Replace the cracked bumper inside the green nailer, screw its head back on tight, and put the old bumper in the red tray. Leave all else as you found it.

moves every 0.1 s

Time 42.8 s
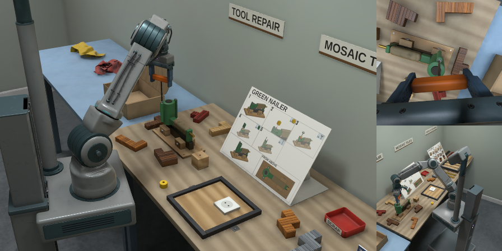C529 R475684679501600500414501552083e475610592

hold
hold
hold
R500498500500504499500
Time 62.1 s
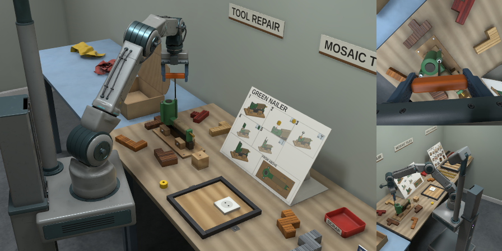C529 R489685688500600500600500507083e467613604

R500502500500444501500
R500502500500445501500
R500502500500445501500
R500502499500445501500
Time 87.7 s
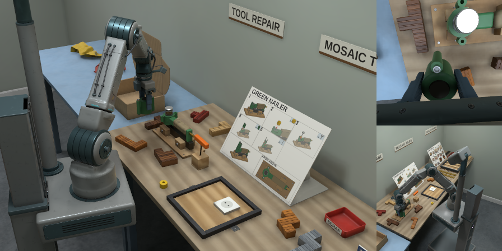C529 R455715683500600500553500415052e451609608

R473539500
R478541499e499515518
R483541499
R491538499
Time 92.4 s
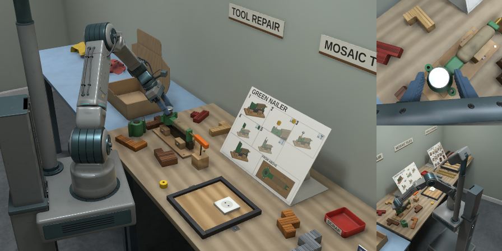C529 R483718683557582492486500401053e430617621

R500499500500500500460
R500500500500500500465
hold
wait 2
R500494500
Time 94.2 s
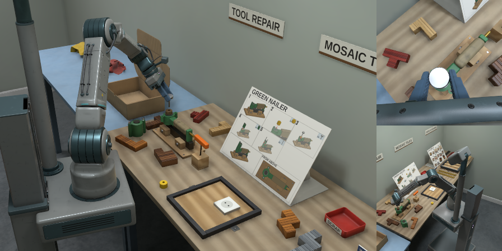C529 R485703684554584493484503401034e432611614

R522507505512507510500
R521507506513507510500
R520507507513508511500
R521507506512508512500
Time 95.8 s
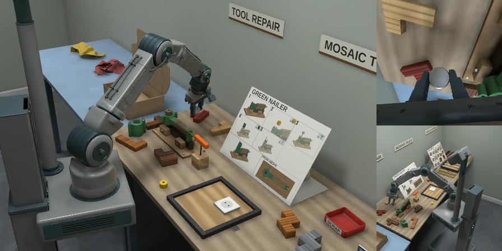C529 R512724694491593537426519435034e480625607

R502523502507508515500
R501523502506508515500
R500522502506507515500
R500522502505507515500e528527490
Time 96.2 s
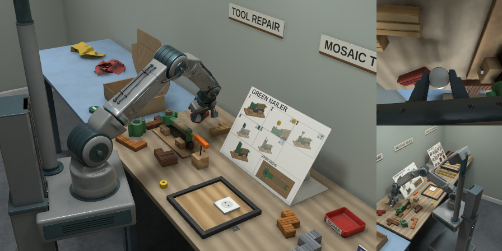C529 R512734695475585546416505445034e492635604

R500523501503504509500
R500523499
R499518500
R500511500500501500500
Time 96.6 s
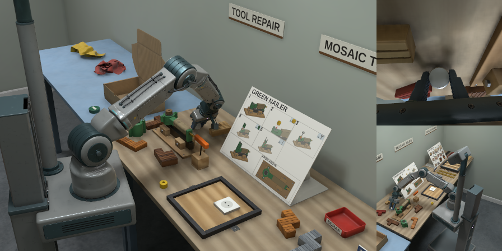C529 R512744695470582549414500448034e498643604

hold
R500505499
hold
hold
R500503499
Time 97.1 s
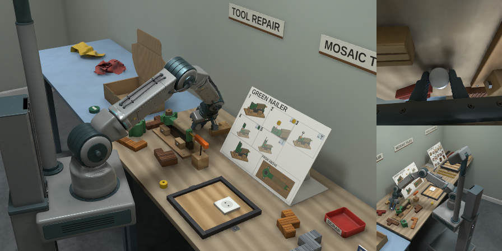C529 R513744695470581550414500449034e498643603

R500501499499499500526
hold
hold
hold
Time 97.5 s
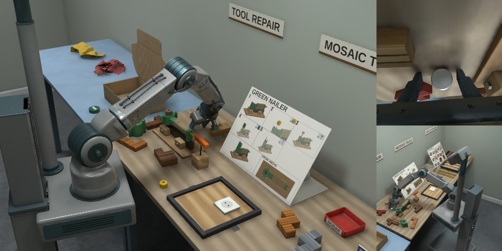C529 R513744695470582549414500449060e498644604

hold
R500499500
hold
hold
hold
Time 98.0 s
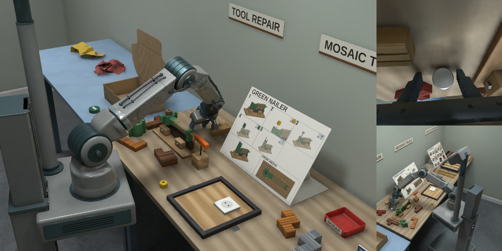C529 R513744695470582549414500448060e498643604

R500486500
R500473500500500499500
R499472499500494495500
R498478498499488491500
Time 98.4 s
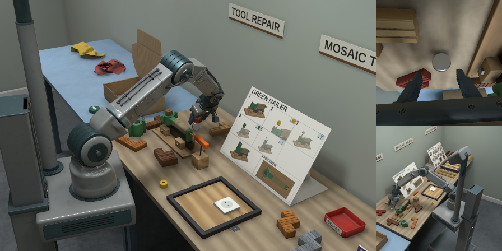C529 R512734695471583547418504443060e495638603

R498481498499486489500
R497480498498485489500
R497480497498485489500
R496481498498484489500
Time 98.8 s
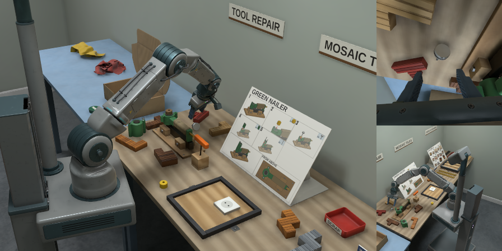C529 R511726694476589540434515426060e489631604

R496481497498484490500
R495481497498484490500
R495483497498484491500
R493484497497484491497
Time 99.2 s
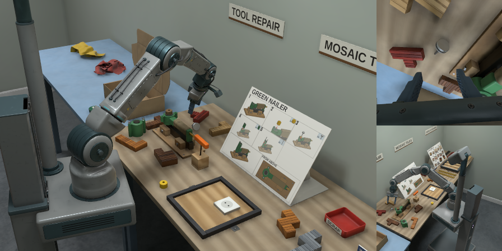C529 R509718693481593532457521412060e484626604

R491486497497484491500
R489488496497484492500
R488491495496484492500
R487492495496483492500
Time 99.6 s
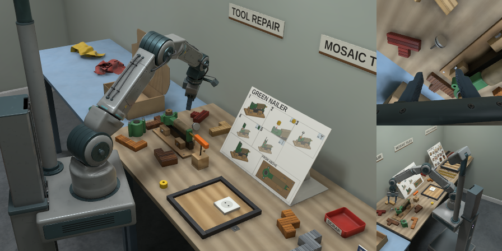C529 R504713691486596523482521404057e479621604

R485494495496483493500
R484496494496483494500
R483498494496483494500
R481499494496483494500
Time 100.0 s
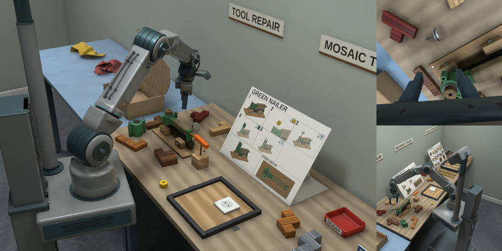C529 R497712688491598515509516402057e474618605

R480499494495483494500
R481500494495483495500
R481500494495483496500
R481500494495483496500
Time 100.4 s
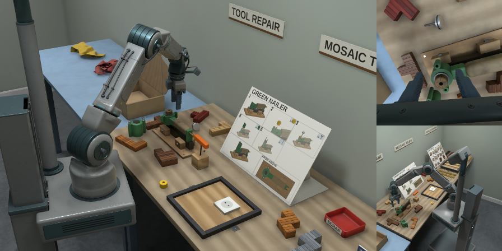C529 R488712686496600506536507407057e469615606

R480500493494483496500
R482500494495484496500
R489500496497490498500
hold
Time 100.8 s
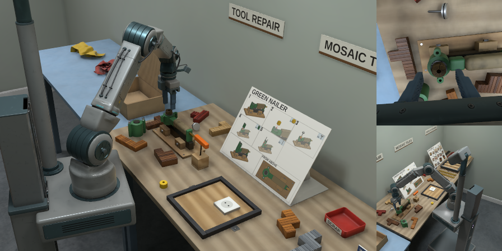C529 R482712683500600500553500415057e465614607

hold
R500500500500500500500
R500500500500500499496
R500502500503502493500
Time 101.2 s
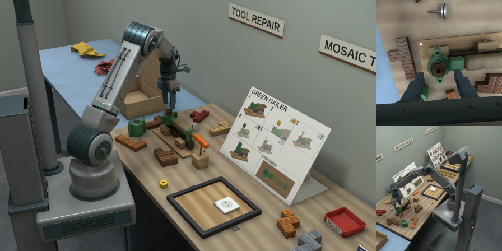C529 R483712683502600501552500415053e465614607

R501504501506503488497e485489496
R500504501507504486500e480488496
R501505501508504485493e476489499
R500510500508504486500
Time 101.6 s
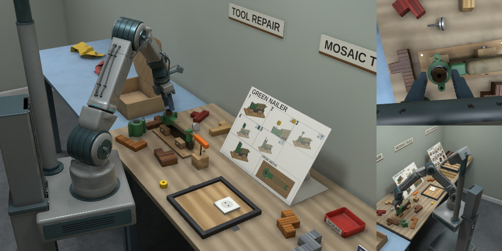C529 R483715684523597511547499412044e457609606

R500513500506503489500
R500510500504501493500
R500506500
R500502500
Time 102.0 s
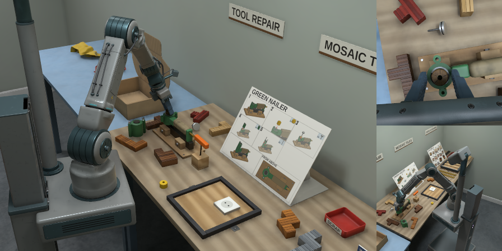C529 R483719684531594516545500411044e451608608

hold
hold
R500500499500500500460
R500500499500500500460
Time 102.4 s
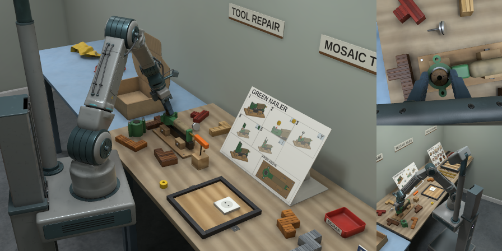C529 R483719684531594516545500411029e451609608

R500500500500500500462
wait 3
R500495500
R500490500
R500483500
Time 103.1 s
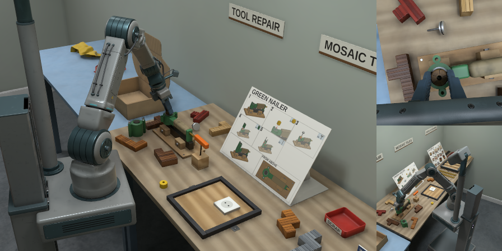C529 R483718684530594515545500411029e451608607

R501478497
R507475481500502499500
R516482464499504499500
R522491453500504500500
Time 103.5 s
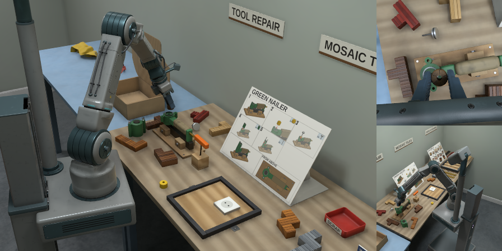C529 R486709676532594515543499410029e450602599

R524498448500503500500
R524499447499503499500
R524499447499503499500
R524499448500503499500
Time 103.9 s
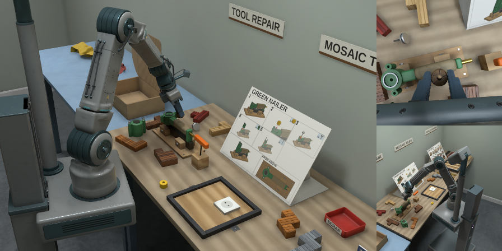C529 R497708654533593513539499408029e450596586

R526499449500503499500
R527499449500503499500
R528499450500504499500
R528498450500504499500
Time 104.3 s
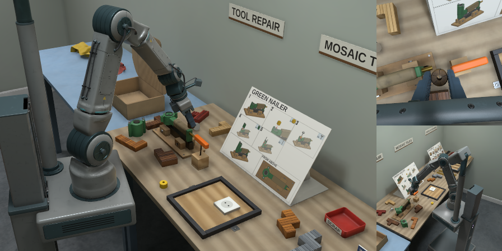C529 R509708632536593512534499406029e450592575

R528498450500503499500
R530499451500503499500
R532499452499503498500
R534499454499503498500
